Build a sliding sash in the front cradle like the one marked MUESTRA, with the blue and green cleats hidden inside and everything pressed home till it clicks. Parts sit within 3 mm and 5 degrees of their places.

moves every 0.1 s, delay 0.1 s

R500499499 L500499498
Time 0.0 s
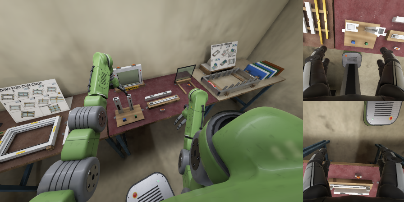C548 R561658342500600500410500456126t518426647i518574647m482574647r482426647e543622272 L439627374500600500590500544126t518574647i518426647m482426647r482574647e446580299

B500498500
B502493501
B504487503
B505480504
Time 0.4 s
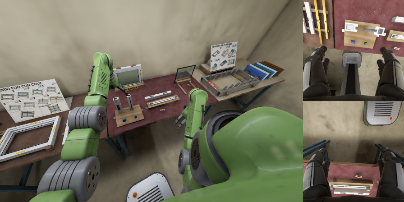C548 R562657343500600500410500456126t518426647i518574647m482574647r482426647e544622273 L440627375500600500590500544126t518574647i518426647m482426647r482574647e447580300

L502500501 B506473505
R502501500 B508466506
B510461508
B512456509
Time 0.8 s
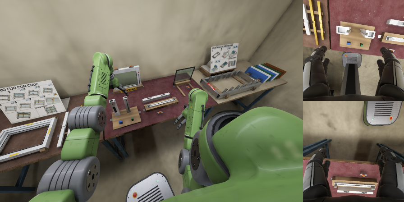C548 R561657342500600500410500456126t518426647i518574647m482574647r482426647e544622273 L439627374500600500590500544126t518574647i518426647m482426647r482574647e446580299

B513451509
B513447510
B514444511
B515441512
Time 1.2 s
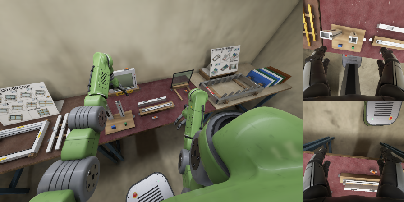C548 R561658342500600500410500456126t518426647i518574647m482574647r482426647e544622272 L439627374500600500590500544126t518574647i518426647m482426647r482574647e446580299

B516439512
B516437512
B516437512
B516438512
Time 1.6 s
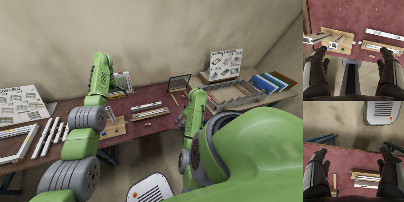C548 R561658342500600500410500456126t518426647i518574647m482574647r482426647e541622270 L439627374500600500590500544126t518574647i518426647m482426647r482574647e443580297

B516439512
B515441511
B515443511
B514446510
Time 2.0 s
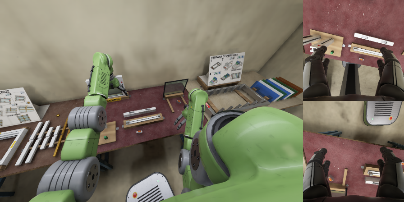C549 R561658342500600500410500456126t518426647i518574647m482574647r482426647e541622270 L439627374500600500590500544126t518574647i518426647m482426647r482574647e443580297

B513451509
B511456509
B510460508
B509465507
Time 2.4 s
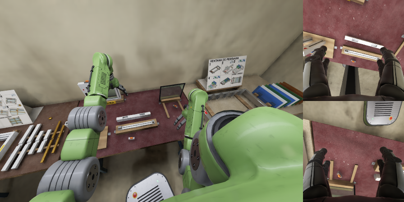C549 R560658342500600500410500456126t518426647i518574647m482574647r482426647e541622270 L439627374500600500590500544126t518574647i518426647m482426647r482574647e443580297

B507472505
B505479504
B503485503
B502492502
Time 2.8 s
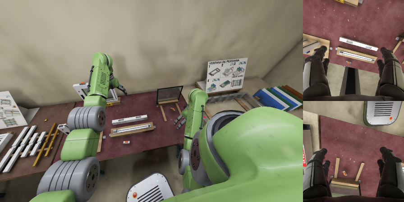C549 R560658341500600500410500456126t518426647i518574647m482574647r482426647e542622271 L439627374500600500590500544126t518574647i518426647m482426647r482574647e445580298

hold
hold
hold
hold
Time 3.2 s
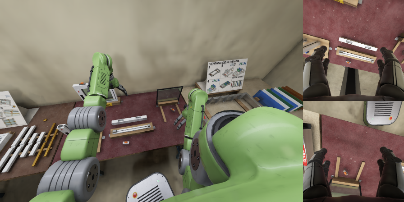C548 R561657342500600500410500456126t518426647i518574647m482574647r482426647e543622272 L439627374500600500590500544126t518574647i518426647m482426647r482574647e446580299

hold
L490502491500494500500t500497500i500503500m500503500r500497500
L477505481500486500500t500492500i500509500m500509500r500491500
L465508473500479500500t500488500i500512500m500512500r500488500
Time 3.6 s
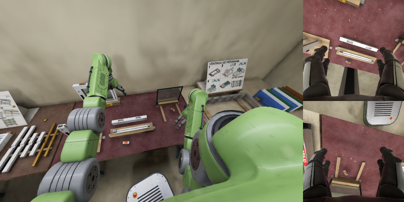C549 R561658342500600500410500456126t518426647i518574647m482574647r482426647e543622272 L434628371500600500585500552124t518570647i518430647m482430647r482570647e443584295

L459509468500474500500t500490500i500511500m500511500r500489500
L457510466500471500500t500492500i500511500m500511500r500489500e481517478
L458510467499469500500t500494500i500511500m500511500r500489500
L459510469499468500500t500495500i500511500m500511500r500489500
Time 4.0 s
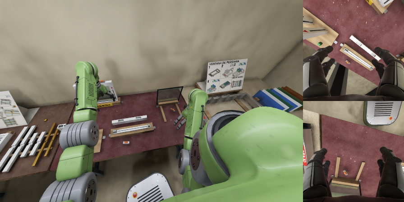C548 R561658342500600500410500456126t518426647i518574647m482574647r482426647e544623272 L418633358500600501558499581097t518558647i518445647m482445647r482555647e436593286

L460510469499468500500t500494500i500511500m500511500r500489500
L459510469499469500500t500493500i500511500m500511500r500489500
L459510469499470500500t500492500i500511500m500511500r500489500
L458510468500470500500t500491500i500505500m500505500r500495500
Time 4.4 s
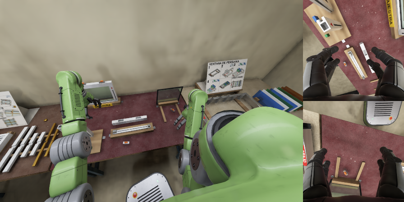C548 R561658342500600500410500456126t518426647i518574647m482574647r482426647e543623272 L401637346500600500516500599075t518549647i518458647m482458647r482542647e429600278

L459509468500472500500t500491500i500505500m500505500r500495500
L466508473499478500500t500491500i500504500m500504500r500496500
L475506480499485500500t500501500i500503500m500503500r500497500
L486503489499492501500t500492498i500516497m500516497r500484497
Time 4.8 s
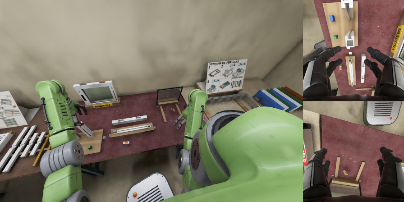C548 R561658342500600500410500456126t518426647i518574647m482574647r482426647e544623273 L388640336501600500485500599061t518540647i518463647m482463647r482537647e424603273

L496500495500497501500t500497500i500501500m500501500r500499500
Lt500493499i500507499m500507499r500493499e502482496
L501499499t500500501i500493501m500493501r500507501
Le501481498
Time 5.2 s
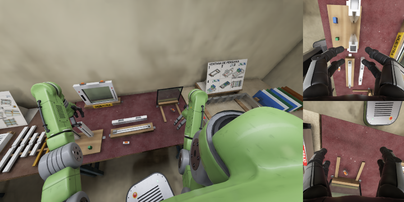C548 R561658342500600500410500456126t518426647i518574647m482574647r482426647e543623272 L385641334500600500480500598049t518535646i518470646m482470646r482530646e423604271

hold
hold
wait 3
L501499498
hold
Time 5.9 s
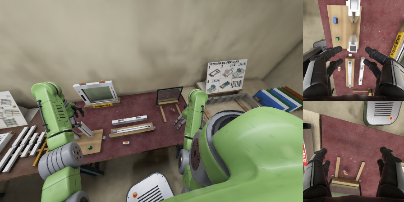C548 R561658342500600500410500456126t518426647i518574647m482574647r482426647e543623272 L386641334500600500480500598056t518536647i518464647m482464647r482536647e423604271

hold
Le501481497
Le501481497
Le501481497
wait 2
L503508498t500494500i500505500m500505500r500495500
L505517499500501500500e503509499
L505523499t500494500i500505500m500505500r500495500e504510498
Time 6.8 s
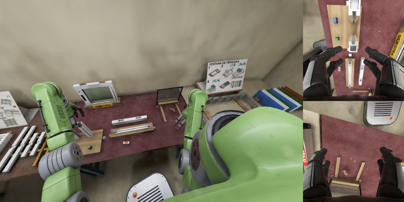C548 R561658342500600500410500456126t518426647i518574647m482574647r482426647e544623272 L386643334500600500481500598051t518533647i518466647m482466647r482534647e424607271

L503522499500500500500t500495500i500505500m500505500r500495500e502509497
L501522499t500496499i500505499m500505499r500495499e501510497
L500518499t500488497i500516496m500516496r500484496e500509498
L500511498t500497499i500503499m500503499r500497499e500507498
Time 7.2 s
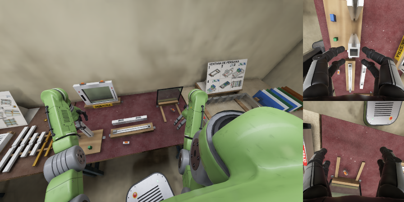C548 R561658342500600500410500456126t518426647i518574647m482574647r482426647e543623272 L387652334500600500481500598038t518526646i518473646m482473646r482527646e424610269

Lt500503501i500498501m500498501r500502501e500503499
hold
hold
Lt500497500i500502501m500502501r500498501
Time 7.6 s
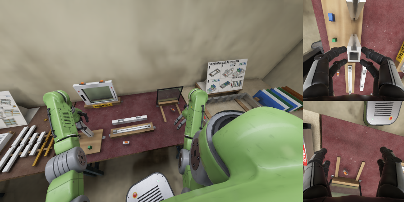C548 R561658342500600500410500456126t518426647i518574647m482574647r482426647e544622272 L387654334500600500481500598037t518527647i518474646m482474646r482526646e425611269

Lt500491500i500508500m500508500r500492500
Lt500495500i500503500m500503500r500497500
Lt500490497i500514496m500514496r500486496
Lt500498500i500502500m500502500r500498500
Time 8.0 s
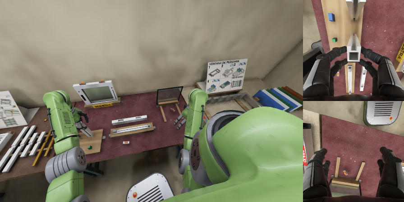C548 R561658342500600500410500456126t518426647i518574647m482574647r482426647e544622272 L387654334500600500481500598025t518520647i518479647m482479646r482521646e425611269

Lt500500501i500499501m500503501r500497501
Lt500498500i500503500m500500501r500500501
Lt500484493i500523490m500520491r500480491
Lt500473486i500539478m500535479r500465479
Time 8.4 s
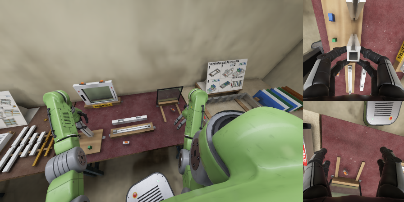C548 R561658342500600500410500456126t518426647i518574647m482574647r482426647e544622272 L387654334500600500481500598024t518520647i518479647m482483646r482517646e425611269

Lt500470483i500542474m500535477r500465477
Lt500471485i500541476m500527483r500473483
Lm500526484r500474484
Lt500473486i500540477m500525485r500475485
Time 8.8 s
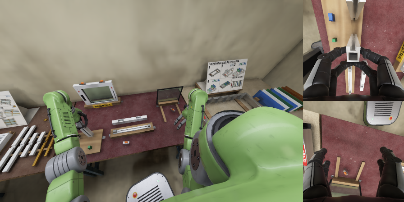C548 R561658342500600500410500456126t518426647i518574647m482574647r482426647e544622272 L387654334500600500481500598019t518517646i518482646m482495642r482505642e425611269

Li500539478
Lt500474487i500538479m500524485r500476485
L501497499t500475488i500537480m500523486r500477486
L502485500m500522487r500478487
L506472500i500536481
L520467502t500476488e508478501
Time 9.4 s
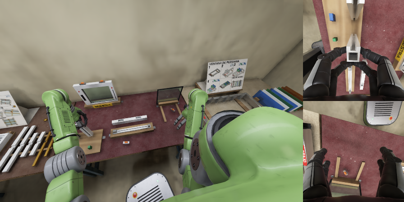C548 R561658342500600500410500456126t518426647i518574647m482574647r482426647e544622272 L388648334500600500481500598019t518517646i518482646m482495642r482505642e425607269

L537471503t500476489r500479488
L549480505
R501500499 L554490505
L556494506i500535482m500521488
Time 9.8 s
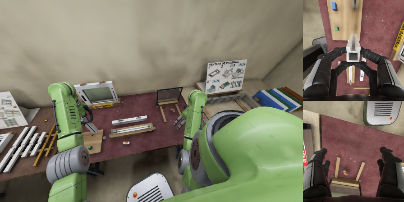C548 R561659342500600500410500456126t518426647i518574647m482574647r482426647e543624272 L406641336499600500481499598019t518517646i518482646m482495642r482505642e433604268

L555495507
L554495507
L554494506t500477490i500534483m500520489r500480489
L555494505i500533483
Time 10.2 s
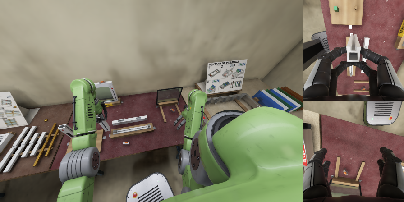C548 R561659342500600500410500456126t518426647i518574647m482574647r482426647e543624272 L427639339499600500481500598020t518517646i518482646m482495642r482505642e441604268

L555494505m500519489r500481489
L555494506t500478490i500532484
L554494506m500518490r500482490
L554494506t500479490i500531485m500517490r500483490
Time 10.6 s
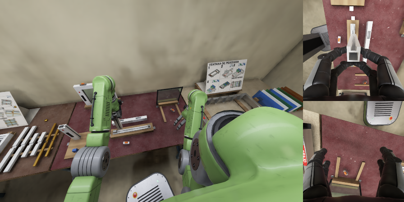C548 R561659342500600500410500456126t518426647i518574647m482574647r482426647e543624272 L450637343499600500481500598020t518517646i518482646m482495642r482505642e450603270

L554494505m500517491r500483491
L554495505t500479491i500530486
L554496505
L554497506
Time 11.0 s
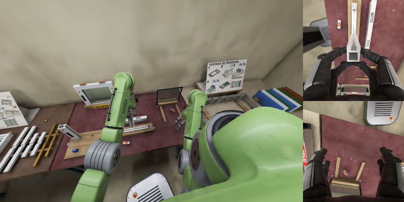C548 R561659342500600500410500456126t518426647i518574647m482574647r482426647e543624272 L476635346499600499481500598020t518517646i518482646m482495642r482505642e463600275

L552497506
L544497504t500480491i500529486m500516491r500484491
L533498502
L518499501
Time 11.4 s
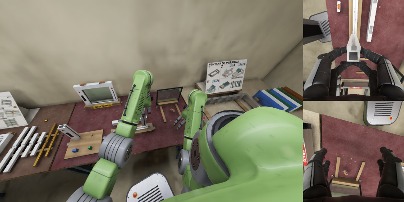C548 R561659342500600500410500456126t518426647i518574647m482574647r482426647e543624272 L495635348499600499481500598020t518517646i518482646m482495642r482505642e472599280

L505499499
hold
hold
hold
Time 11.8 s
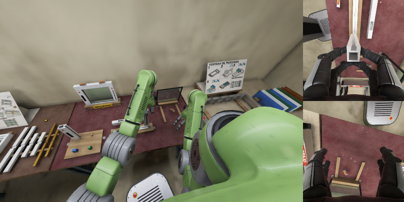C548 R561659342500600500410500456126t518426647i518574647m482574647r482426647e543624272 L496635349500600500481500598020t518517646i518482646m482495642r482505642e473600280

hold
hold
L499499498
hold
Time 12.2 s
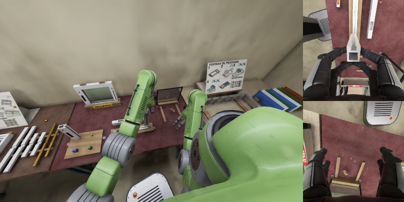C548 R561659342500600500410500456126t518426647i518574647m482574647r482426647e543624272 L496635349500600500481500598020t518517646i518482646m482495642r482505642e473600280

hold
hold
L499499499
B499499500
B497497499
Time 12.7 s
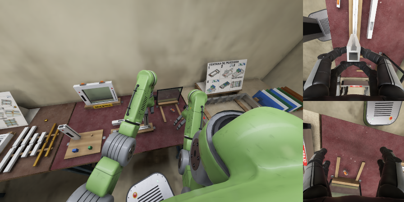C548 R561659342500600500410500456126t518426647i518574647m482574647r482426647e543624272 L496635349500600500481500598020t518517646i518482646m482495642r482505642e473600280

B496496499
hold
hold
hold
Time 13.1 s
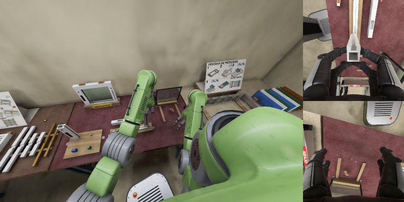C548 R560659342500600500410500456126t518426647i518574647m482574647r482426647e542624272 L496635349500600500481500598020t518517646i518482646m482495642r482505642e472600281

hold
hold
hold
hold
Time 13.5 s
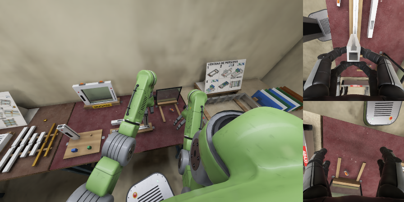C548 R561659342500600500410500456126t518426647i518574647m482574647r482426647e543624272 L496635349500600500481500598020t518517646i518482646m482495642r482505642e473600280

hold
hold
hold
hold
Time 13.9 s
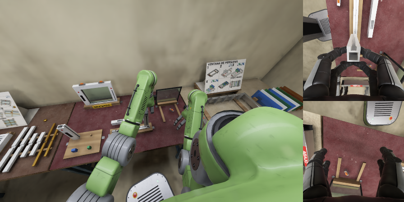C548 R561659342500600500410500456126t518426647i518574647m482574647r482426647e543624272 L496635349500600500481500598020t518517646i518482646m482495642r482505642e472600280

R499501499 L499501498
R500503499e500504501 L500503498e500504501
R500504498e500505501 L500504498e501505501
hold
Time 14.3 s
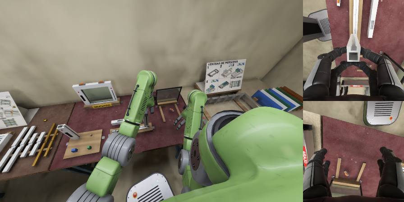C548 R561660342500600500410500456126t518426647i518574647m482574647r482426647e543624272 L496635349500600500481500598020t518517646i518482646m482495642r482505642e473601280

hold
hold
hold
L505504501
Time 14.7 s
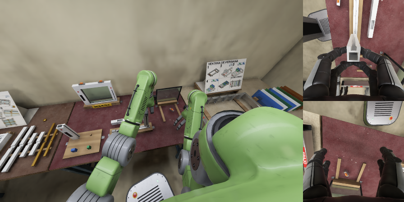C548 R561660342500600500410500456126t518426647i518574647m482574647r482426647e543624272 L496635349500600500481500598020t518517646i518482646m482495642r482505642e473600280

L512510505e507503506
L514511506e508501506
L512509505e506499504
L507505502
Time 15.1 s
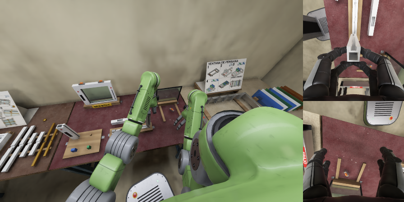C548 R561659342500600500410500456126t518426647i518574647m482574647r482426647e543624272 L501639351499600499481501598020t518517646i518482646m482495642r482505642e475600282

hold
hold
L499499498
hold
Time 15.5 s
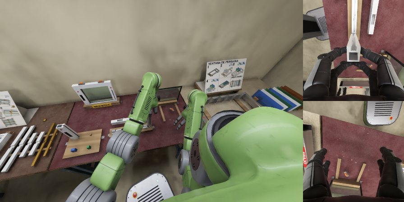C548 R561659342500600500410500456126t518426647i518574647m482574647r482426647e543624272 L502640352500600500481500598020t518517646i518482646m482495642r482505642e476600283

hold
hold
L498499498
L496499498
L494499498
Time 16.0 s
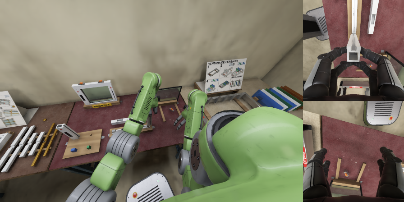C548 R561659342500600500410500456126t518426647i518574647m482574647r482426647e543624272 L502640352500600500481500598020t518517646i518482646m482495642r482505642e475600282

L493499498
L493499498
L494499498500499499500e496498499
L495500498e497498499
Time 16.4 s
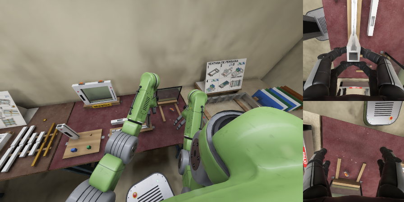C548 R561659342500600500410500456126t518426647i518574647m482574647r482426647e543624272 L499640352500600500481500598020t518517646i518482646m482495642r482505642e474601282

L497502499e498500500
L498503499e500502500
L499503498e500503500
L500504498e500504500
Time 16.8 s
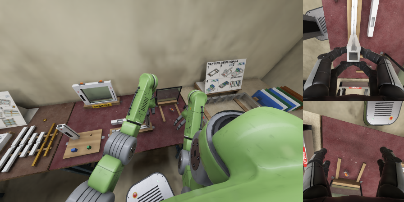C548 R561660342500600500410500456126t518426647i518574647m482574647r482426647e543624272 L498641352501600500480500598020t518517646i518482646m482495642r482505642e473602282

L500505498e500503499
L499505499
L499505499
L500505498501500500500
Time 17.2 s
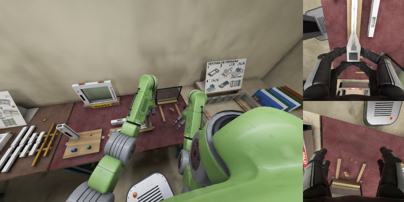C548 R561660342500600500410500456126t518426647i518574647m482574647r482426647e543624272 L498643352501600500480500598020t518517646i518482646m482495642r482505642e473602281

L500504498
L499505498
L499504499
L499505499
